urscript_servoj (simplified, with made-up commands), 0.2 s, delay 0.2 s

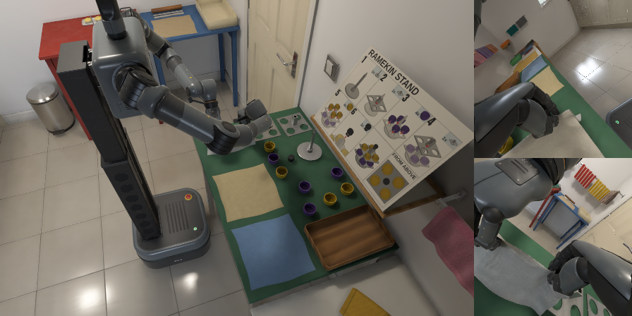R joints 52 44 -81 78 -69 40 109, 482 -19 107, 1 0 -100, -4 100 0, 0, tips 18 46 120, 25 58 125, 6 57 123, -13 53 121. L joints 21 42 -68 122 44 -53 -16, 328 -26 101, -1 0 -100, -2 100 0, 0, tips 17 -45 120, 25 -59 124, 6 -57 122, -13 -55 121. Torso joints 830. Base. Camera 171 -1039 1148, 17 62 -77, 96 -27 -1
right: servoj([0.9123, 0.7709, -1.4120, 1.3559, -1.2048, 0.7012, 1.8961])
right: rq_move(255)
right: set_thumb([0.018, 0.046, 0.120])
right: set_index([0.025, 0.058, 0.125])
right: set_middle([0.006, 0.057, 0.123])
right: set_ring([-0.013, 0.053, 0.121])
left: servoj([0.3632, 0.7326, -1.1832, 2.1307, 0.7674, -0.9170, -0.2872])
left: rq_move(255)
left: set_thumb([0.017, -0.045, 0.120])
left: set_index([0.025, -0.059, 0.124])
left: set_middle([0.006, -0.057, 0.122])
left: set_ring([-0.013, -0.055, 0.121])
set_torso([0.830])
set_base([0.000, 0.000, 0.0000])

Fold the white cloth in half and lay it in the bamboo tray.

right: servoj([0.9706, 0.8179, -1.3986, 1.4181, -1.2004, 0.7406, 1.9577])
right: set_thumb([0.021, 0.066, 0.110])
right: set_index([0.024, 0.041, 0.117])
right: set_middle([0.006, 0.051, 0.120])
right: set_ring([-0.013, 0.052, 0.121])
left: servoj([0.4050, 0.7589, -1.1401, 2.2100, 0.8171, -0.9843, -0.2472])
left: set_thumb([0.021, -0.065, 0.110])
left: set_index([0.024, -0.041, 0.117])
left: set_middle([0.006, -0.054, 0.121])
